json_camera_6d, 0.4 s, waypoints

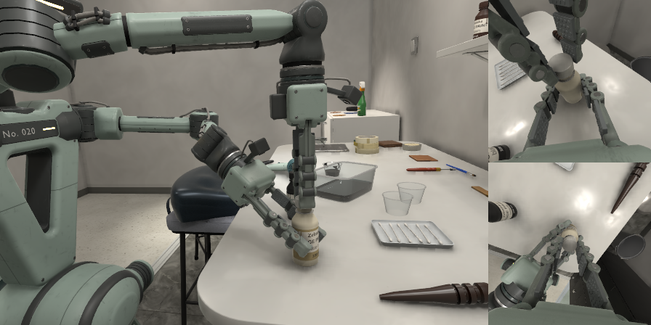R 94 46 469, 6 98 21, 2 21 -98, 27. L 100 120 484, 67 63 -38, -62 20 -76, 40. Camera 267, -6 -98 -21
{"right": {"position": [0.094, 0.046, 0.469], "rotation": [0.998, -0.060, 0.004, 0.016, 0.209, -0.978], "gripper": 0.027}, "left": {"position": [0.100, 0.120, 0.484], "rotation": [0.407, -0.750, -0.522, -0.617, 0.196, -0.762], "gripper": 0.040}}

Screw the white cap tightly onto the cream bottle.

{"right": {"position": [0.094, 0.049, 0.470], "rotation": [0.822, 0.068, -0.565, -0.566, 0.205, -0.799], "gripper": 0.000}, "left": {"position": [0.100, 0.120, 0.484], "rotation": [0.405, -0.750, -0.523, -0.617, 0.198, -0.762], "gripper": 0.001}}
